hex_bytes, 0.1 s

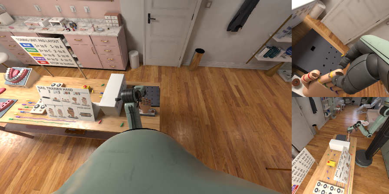R -38 645 438, 20 98 4, 13 -6 99, 2, tips 21 43 148, 23 73 150, 8 54 75, -14 51 67. Base. Head -6 55. Camera 1722, 0 82 57, 100 0 0

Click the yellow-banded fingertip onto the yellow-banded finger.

800800800800800800FFF800800800800800800800800800800800800800800800800800
